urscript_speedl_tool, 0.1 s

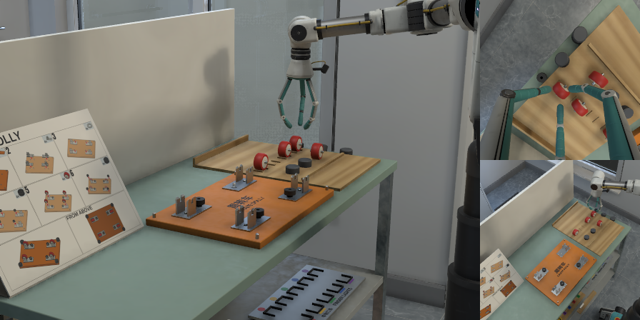R 184 542 2311, 0 100 -1, -25 -1 -97, 42, tips 0 -27 199, 24 13 199, -23 14 199. Base. Camera 636, 0 27 96, 100 0 0

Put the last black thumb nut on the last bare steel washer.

speedl(in_tool([-0.012, -0.096, 0.119, 0.00, 0.00, 0.00]), a=5)
rq_move(194)
set_thumb([0.000, 0.000, 0.000])
set_index([0.000, 0.000, 0.000])
set_middle([0.000, 0.000, 0.000])
set_base([0.000, 0.000, 0.00])
